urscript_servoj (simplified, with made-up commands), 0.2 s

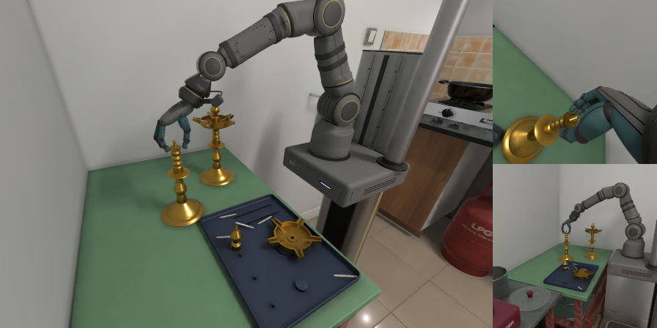R joints 12 19 3 100 5 25 -9, 563 -67 224, -1 -1 -100, 100 -8 -1, 31, tips 13 18 105, 18 62 105, 3 62 105. Torso joints 575. Base. Camera 664 483 467, -44 -76 -48, -88 48 4
servoj([0.2134, 0.3250, 0.0457, 1.7503, 0.0794, 0.4312, -0.1606])
rq_move(156)
set_thumb([0.013, 0.018, 0.105])
set_index([0.018, 0.062, 0.105])
set_middle([0.003, 0.062, 0.105])
set_torso([0.575])
set_base([0.000, 0.000, 0.0000])

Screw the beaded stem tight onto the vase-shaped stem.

servoj([0.6186, 0.4642, 0.4119, 1.5872, 0.3933, 0.6798, -1.0089])
set_thumb([0.013, 0.017, 0.105])
set_index([0.018, 0.061, 0.105])
set_base([0.000, 0.000, -0.0001])
